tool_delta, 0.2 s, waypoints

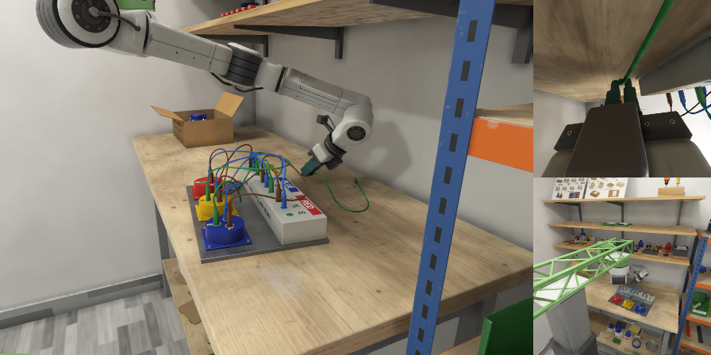R 119 334 1006, -48 70 52, -73 1 -68, 11. Base. Camera 387, 0 33 94, 100 1 0

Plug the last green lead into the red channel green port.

R556534391491560487489 B500501500
